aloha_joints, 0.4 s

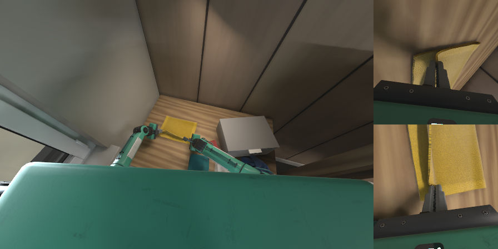R joints 17 16 -60 77 2 -39 -21, 528 -1 831, 54 32 -78, 84 -17 51, 2. L joints 7 16 -13 72 45 -46 66, 592 237 835, 47 -40 -79, 81 -17 57, 4. Torso joints 926. Base. Head 3 58. Camera 123 4 1702, 53 3 -85, 5 -100 0
[0.124, 0.277, -0.220, 1.259, 0.787, -0.810, 1.151, 0.03, 0.294, 0.272, -1.054, 1.350, 0.027, -0.672, -0.358, 0.02, 0.926, 0.000, 0.000, 0.000, 0.052, 1.012]

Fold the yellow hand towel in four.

[0.063, 0.283, -0.210, 1.271, 0.879, -0.671, 1.020, 0.05, 0.222, 0.249, -1.009, 1.350, -0.179, -0.628, -0.294, 0.00, 0.926, 0.000, 0.000, 0.000, 0.050, 1.011]
